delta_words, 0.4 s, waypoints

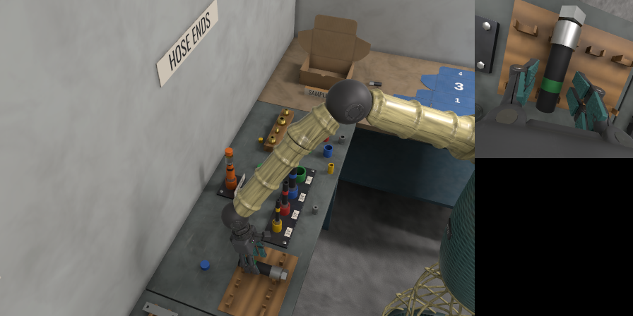R 6 1320 788, 25 96 -11, -38 -1 -92, 59. Base. Camera 1388, -3 72 69, 100 4 0

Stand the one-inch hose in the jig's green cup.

R down 32 away 1 tipaway 0 B500500500
